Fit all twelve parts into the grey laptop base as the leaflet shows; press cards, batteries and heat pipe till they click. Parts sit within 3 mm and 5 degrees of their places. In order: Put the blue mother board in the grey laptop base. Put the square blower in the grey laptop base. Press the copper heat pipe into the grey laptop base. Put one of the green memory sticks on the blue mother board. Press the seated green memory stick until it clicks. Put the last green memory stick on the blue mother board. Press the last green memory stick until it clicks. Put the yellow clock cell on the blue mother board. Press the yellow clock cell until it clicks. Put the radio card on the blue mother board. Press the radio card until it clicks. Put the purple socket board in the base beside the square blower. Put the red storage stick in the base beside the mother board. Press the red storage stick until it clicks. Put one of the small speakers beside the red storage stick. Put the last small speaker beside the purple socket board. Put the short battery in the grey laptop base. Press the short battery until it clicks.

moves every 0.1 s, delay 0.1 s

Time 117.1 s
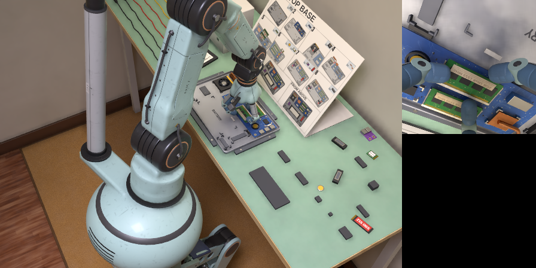C550 R532790511501600500452500588046t500469637i527516637m474515637e495658472

R532486459507500490500t500510496i491494496m509495496
R537490453505500488500m507496497
R538493451502500489500
R539496451500500491500
R540499449497501493500t500501500
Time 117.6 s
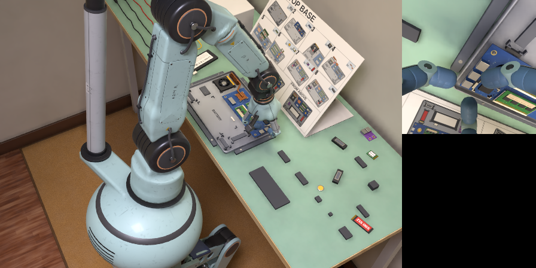C550 R547784492516598509452499588028t500478633i519511633m480511633e487654463

R540501449496501495500
R541503450495500499500
R541506450494500505500
R539508454494501510500
R535510459495501514500
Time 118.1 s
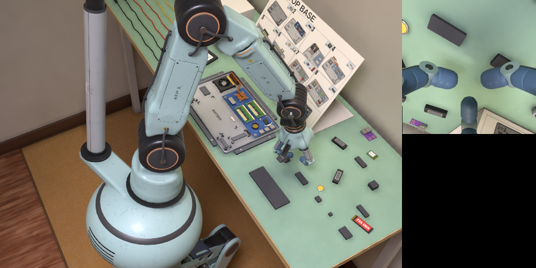C550 R570784463520598504452506588027t500479633i519511632m481511633e499657463

R528512467497500514500
R519512476498500510500
R512512485499500505500
R507512492
R504509496
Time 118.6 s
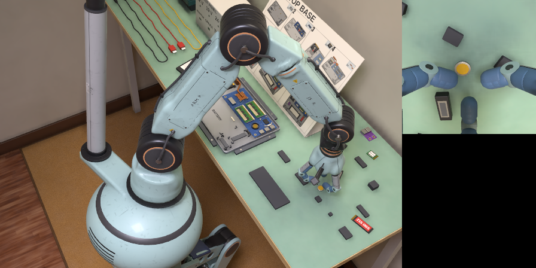C550 R582790446500600500452500588027t500479633i519511632m481511633e521666458

hold
R500501500
hold
hold
hold
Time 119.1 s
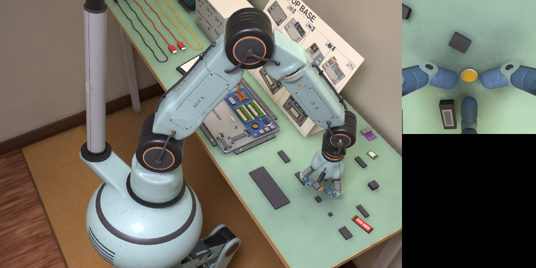C550 R583793445500600500452500588027t500479633i519511632m481511633e523668458

R500502500
R500504500
R500505500
R499504500500501500500
R499504500
R500505500
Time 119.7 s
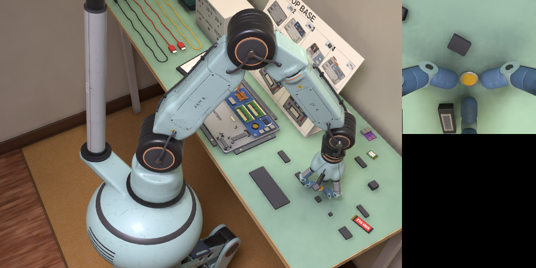C550 R583794445500600500453500588027t500479633i519511632m481511633e524668458

R500505500
R500505500
R500505500
R500504500
R500500500
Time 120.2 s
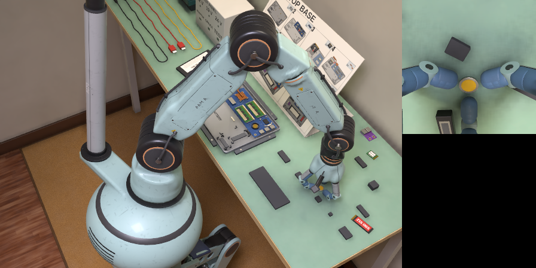C550 R583797445500600500453500588027t500479632i519511632m481511632e525669458

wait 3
Rm501499500
hold
Rt500504500i496498500m504498500
Rm504498500
Rt500504500m504498500
Rt500504500i496498500m504498500
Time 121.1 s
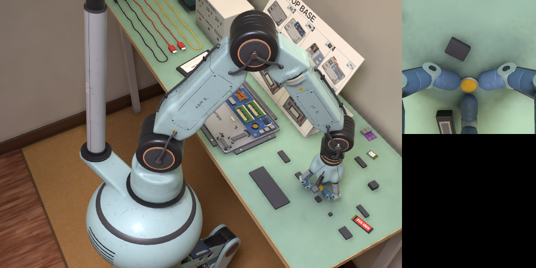C550 R583797445500600500453500588020t500482632i516509632m485509632e525669458

Rt500504500i496498500m504498500
Rt500504500m504497500
R500501500t500499500i499500500m501499500
Rt500501498i497498497m503498497
R500501500t500502497i496497496m504497496
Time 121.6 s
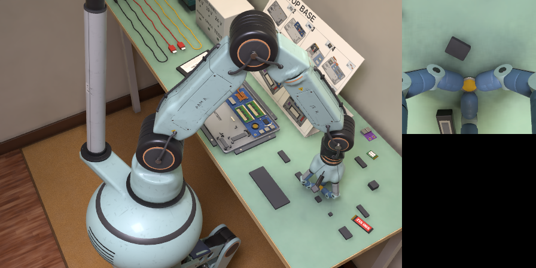C550 R583797445500600500453500588014t500485633i513508633m487508633e525669458

Ri496498497
hold
Ri496498498
hold
R500500500t500503499m504498498
R500499500t500502499i497498498m503498498
R500498500
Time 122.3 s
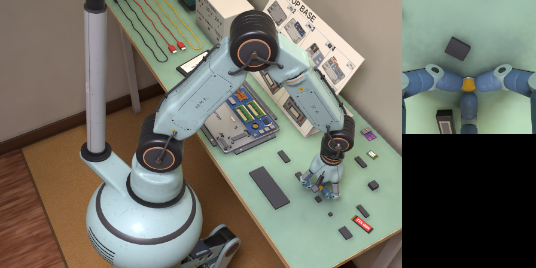C550 R583797445500600500453500588014t500484632i513507632m487507632e525669458

R500496500
R500495499i498499499
R500491499
R500488500m502498499
R500491500
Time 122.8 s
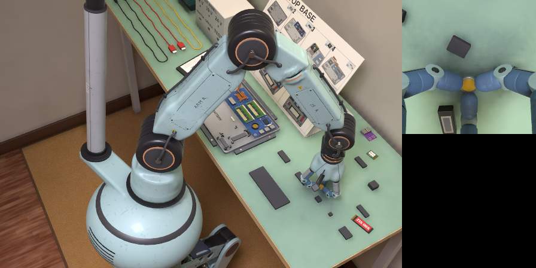C550 R583794445500600500453500588014t500484632i513507632m487507632e524668458

hold
R500500500
hold
R499500501
R498497503
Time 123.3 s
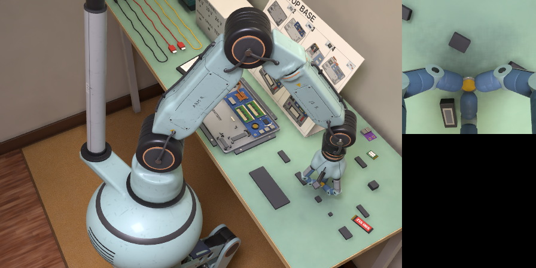C550 R583792445500600500453500588014t500485632i513508632m487507632e522667458

R495494506
R490493512500500499500
R486494517501500498500
R482495523501500498500
R479496526501500498500
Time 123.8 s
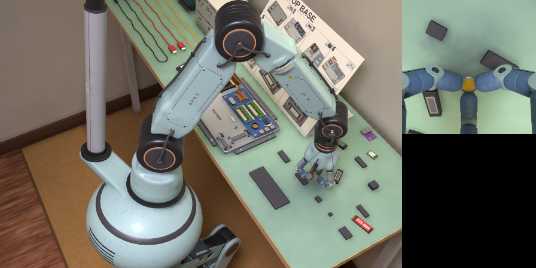C550 R578789451502600500453501588014t500485632i513508632m487507632e517665460

R477496528i499498499
R477497529501500499500
R478498529
R478499529
R477499529
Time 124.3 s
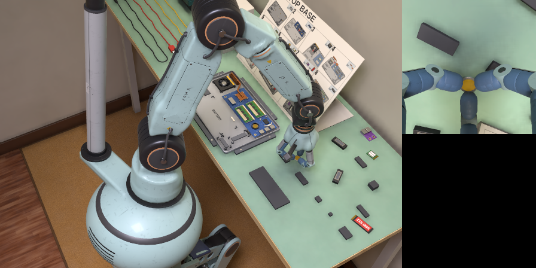C550 R566787467504600501453501588014t500484632i513507632m487507632e506660464

R477500528
R477500528
R477500529501499501500
R477501529
R478502529502500501500
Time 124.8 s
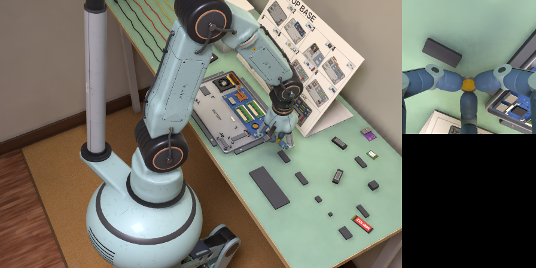C550 R554787483504600501452501588014t500484632i513507632m487507632e498658466

R477503529
R478503528501500502500
R480504525
R484505520501500501500
R488506515
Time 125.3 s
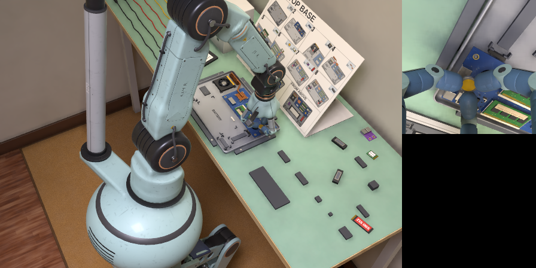C550 R543789498502600502452499588014t500484632i513507632m487507632e495657468

R492506510
R496504505
hold
hold
R500500500
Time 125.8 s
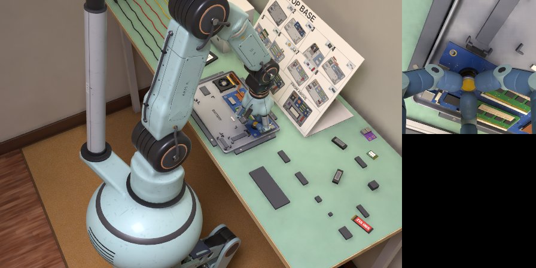C550 R540791501502600503453498588014t500484632i513507632m487507632e496658470

R500502501500500501500
R500505501
R501506500
R500505500
R500503500
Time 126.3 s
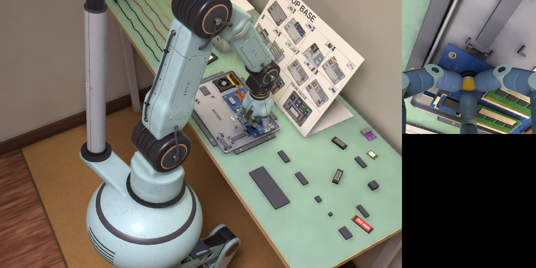C550 R540793502501600503453498588014t500484632i514507632m487507632e498659471

R500500500
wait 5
Rt500501499i498499499
Rt500501500i499500500m501500500
Rt500499500i501500500m499500500
Rt500498500i502501500m498501500
hold
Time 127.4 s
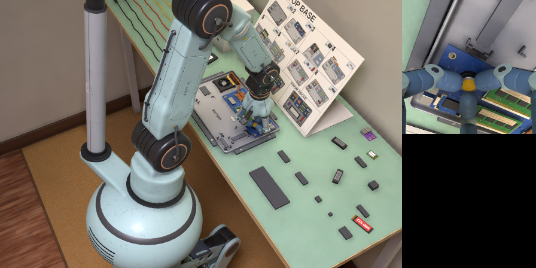C550 R540793502501600503453498588015t500484632i514507632m487507632e498659471

Rm498502500
Ri501501500
R500497500498500501500
R500495499497500501500m499501500
R500496499i500501500
R500498500
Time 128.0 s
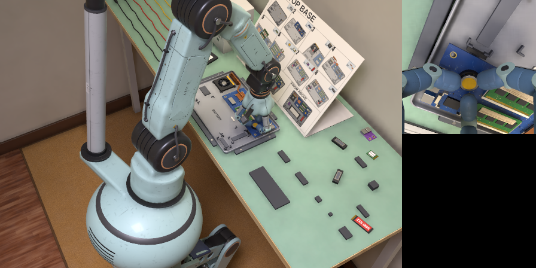C550 R540792501500600500453500588019t500483632i516508632m485509632e498659471

Rt500499501
hold
Rt500504500i496498500m504498500
Rt500505500
Rt500505500m504498500
Rt500504500i496498500m504498500
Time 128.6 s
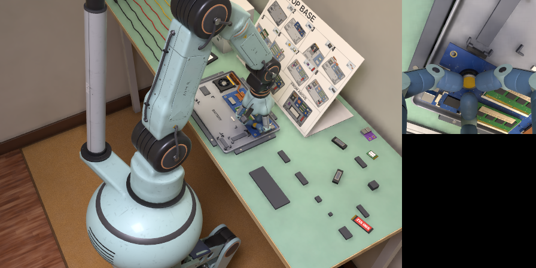C550 R540791501500600500453500588013t500486632i513507632m487508632e497658471

Rt500504500i496498500m504498500
Rt500499500i499500500m501500500
Rt500505497i493496495m507496495
R500502500t500501500i498499500m502499500
R500505500t500506497i493496495m508495495
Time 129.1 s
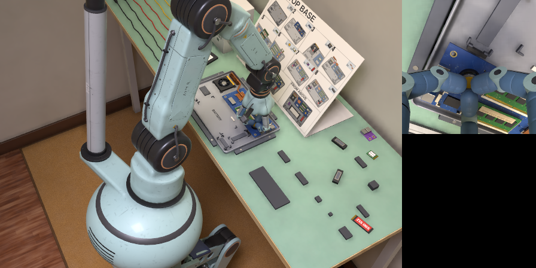C550 R540791501500600500453500588003t500490631i508505630m492505631e497658471

R500507500t500510493i487493490m513492489
R500507500t500500501i501501502m499501502
R500508500t500498503
R500510500t500498502i501501502m500500502
R500511501t500501500i497499499m503498499
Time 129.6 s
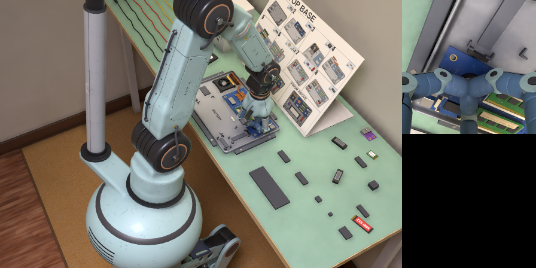C550 R540793501500600501453500588000t500492630i506503630m494503630e499659472

R499513501t500504498i493497496m507496496
Rt500508497i489494494m511494493
R500513500t500512494i484492489m516491488
Rt500514492i482490486m518490485
hold
Rt500513492
Rt500512493i483491487m517490486
R501500501500500500500m517491487
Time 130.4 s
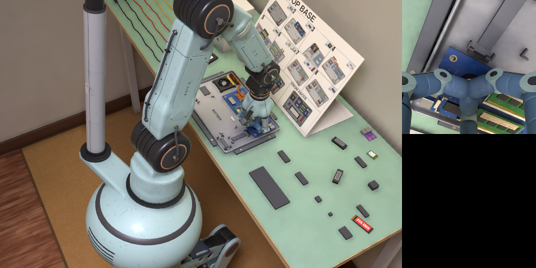C550 R540794501501600501453500588000t500492628i506503628m494503628e499659472

R500499501499500501500t500506496i489494492m511494492
R500499500t500494500i503502499m497502499
R502490497t500484503i514508502m486509502
R508480493501500499500t500483504i515510503m485510503
R520475485503500494500t500488503
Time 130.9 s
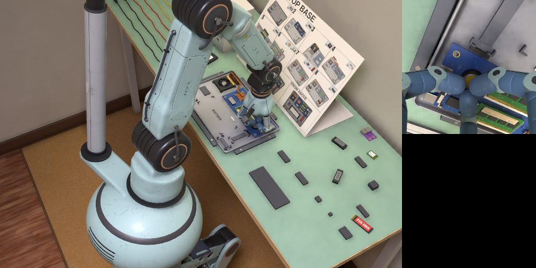C550 R541790501500600500453500588013t500483631i512506630m488506630e498659471

R532476477506500488500i506504502
R542480473507500484500
R550486472506500481500
R555492476504500483500m499500500
R557496478501499487500
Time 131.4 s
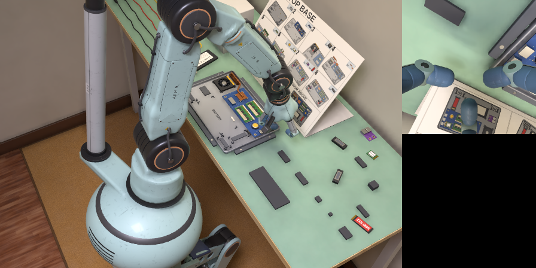C550 R559780489522597510453502588032t500475633i521512633m479512633e490655464

R559500481499498490500
R561502484497498493500
R562505487495497499500
R563507489494496505500
R563510492493495513500
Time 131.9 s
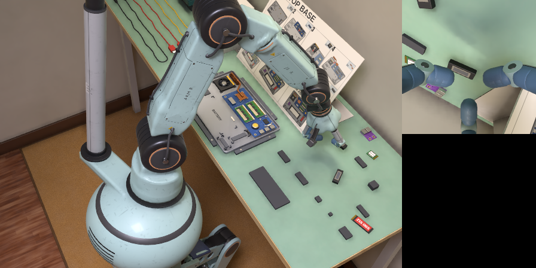C550 R595781479533594508449511585033t500475633i521512633m479512633e507661466

R562512494493495519500
R556515495494496520500
R546516496495497517500
R533515498497498510500
R522515499499498504500
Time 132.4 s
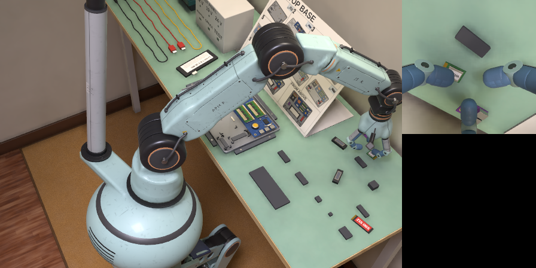C550 R622788475501600499441501580033t500475633i521512633m479512633e541685467

R513513500
R506511500
R502507500
hold
hold
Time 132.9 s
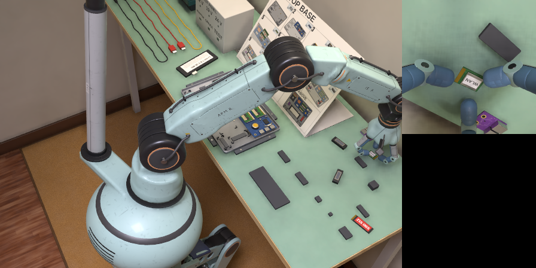C550 R627794474499600499440500580033t500475633i521512633m479512633e548695467

hold
R501500501
R501502502
R500504501501500499500
R500505501
R500504500
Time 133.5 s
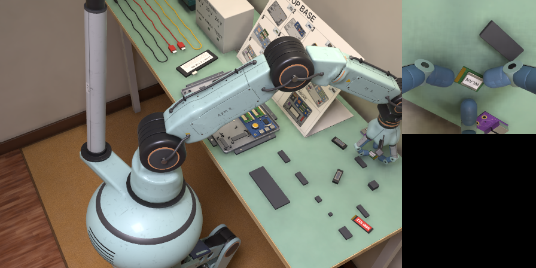C550 R627795475500600500440500580033t500475633i521512633m479512633e548695467

R500504500
R500505500
R500505500
R500504500
R500500500
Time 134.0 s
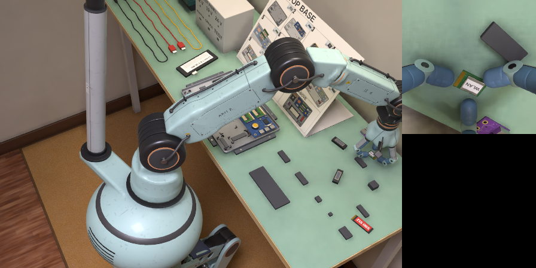C550 R627797475500600500440500580033t500475633i521512632m479512633e549696467

hold
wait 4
Rt500506499i496498500m504498500
hold
Rt500505500i496498500m504498500
Rt500503500i496497500m504498500
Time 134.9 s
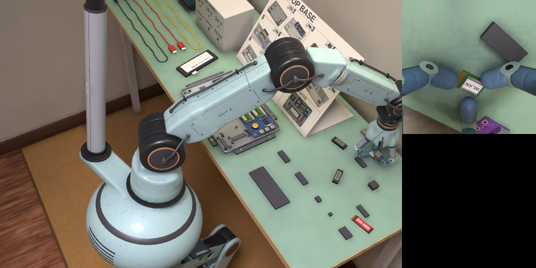C550 R627797475500600500440500580025t500480632i518510633m482511633e549696467

Rt500503500i496497500m504498500
Rt500503500i500500499m500500499
Rt500504500i500501499m500501499
Rt500504500m500501499
Rt500504500
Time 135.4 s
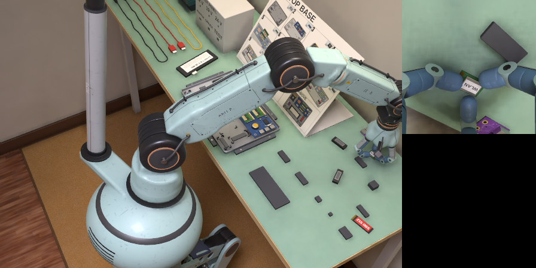C550 R627797475500600500440500580021t500485632i518510633m482510633e549696467

Rt500504500
Rt500504500
Rt500504500
Rt500504500
Rt500504500
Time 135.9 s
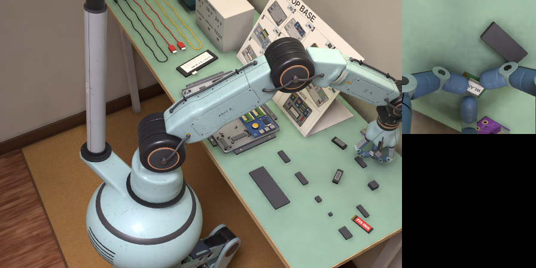C550 R627797475500600500440500580017t500491632i518510633m482510633e549696467

Rt500504500
Rt500500499i498499499m502499499
Rt500501498i495497497m505497497
Rt500502497i493496496m507496496
R500499500
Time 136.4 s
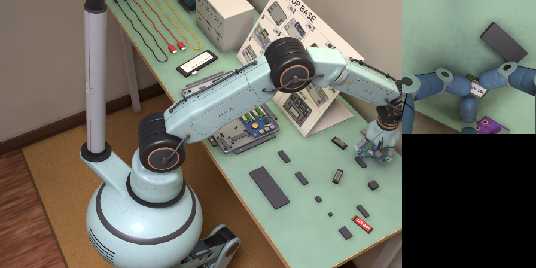C550 R627797475500600500440500580015t500493631i517509632m482510632e549696467

R500496500
R500493499
R500490499
R500488500
R500492501
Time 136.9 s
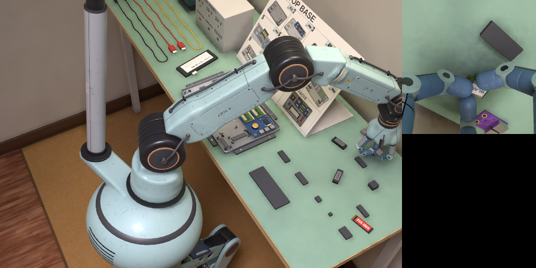C550 R627794475501600500440500580011t500495630i516508631m484508631e548694467

R500497500i494499497
R500500500
hold
R499499500m506498497
R494497500t500501500
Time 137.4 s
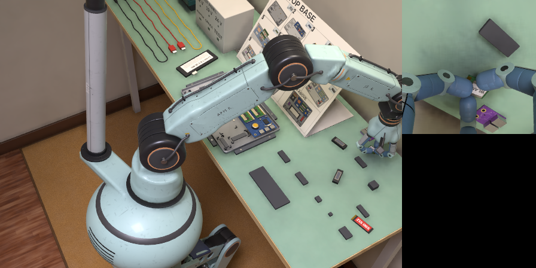C550 R627792475500600500440500580011t500495630i516508631m484508631e548694467

R488495499
R481495498m506499497
R474495498500501500500
R467495498500501499500
R463495498500501498500
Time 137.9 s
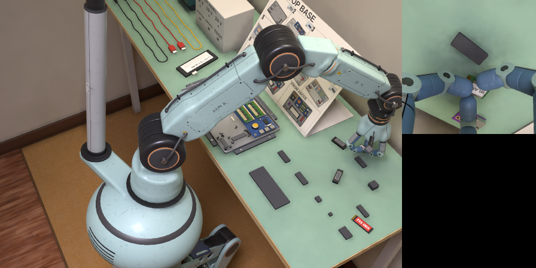C550 R619790474501600500440500580011t500495631i516508631m484508631e542686467

R461496498501501498500
R460497499501501499500
R461498500500501499500
R461498501500501499500
R462498502500501500500
